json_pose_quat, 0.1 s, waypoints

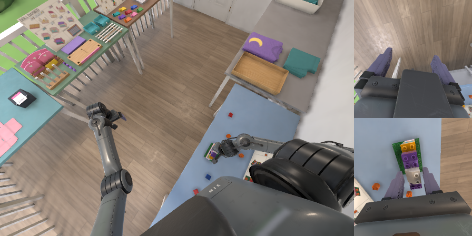R 103 -282 904, 0 0 -100, 91 41 0, 44. L 607 188 980, 0 0 -100, 0 -100 0, 94. Base. Camera 205 -28 1731, 27 -17 -95, -53 -85 0
{"right": {"position": [0.103, -0.282, 0.904], "rotation": [0.001, 0.545, 0.838, -0.001], "gripper": 0.044}, "left": {"position": [0.607, 0.188, 0.980], "rotation": [0.000, -1.000, 0.000, 0.000], "gripper": 0.094}, "base": [0.000, 0.000, 0.000]}

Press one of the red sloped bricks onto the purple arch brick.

{"right": {"position": [0.098, -0.274, 0.938], "rotation": [-0.002, 0.539, 0.842, -0.002]}, "base": [0.000, 0.000, 0.001]}
